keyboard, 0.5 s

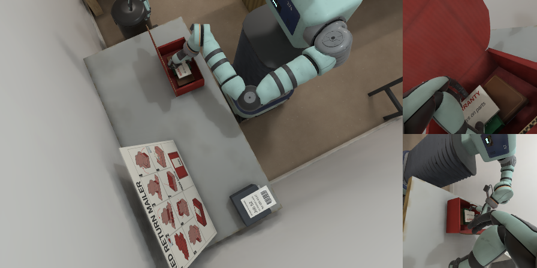R -246 808 638, -20 92 -35, 88 1 -47, 63, tips 13 2 104, 18 77 105, 3 77 105. L -90 925 470, 0 100 1, 91 -1 40, 34, tips 12 -7 95, 13 -69 93, 5 -38 53. Base. Camera 1772, 0 98 18, 100 0 0

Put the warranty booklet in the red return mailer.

R> x1 L> thumb 0 6 2 index 0 -4 2
